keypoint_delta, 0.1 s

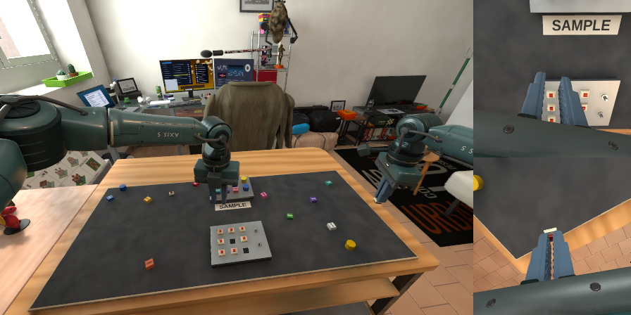R 408 384 402, 1 100 1, 19 -1 98, 5. L -50 394 402, -1 100 0, 99 1 -11, 18. Base. Camera 496, 0 53 85, 100 0 0

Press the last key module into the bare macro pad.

R449497486500500503496500493 L452497528500500503500500497 B500500500
